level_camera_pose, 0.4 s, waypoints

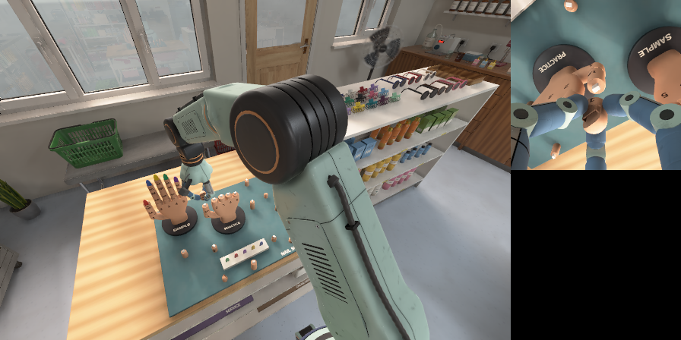R -174 518 436, 1 100 -1, -79 1 61, 16, tips 0 -16 146, 14 7 145, -14 8 146. Base. Camera 712, 0 68 73, 100 0 0
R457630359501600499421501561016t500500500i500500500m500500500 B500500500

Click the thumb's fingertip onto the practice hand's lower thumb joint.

R456630358501600499421502561001t500511494i486493492m514492492
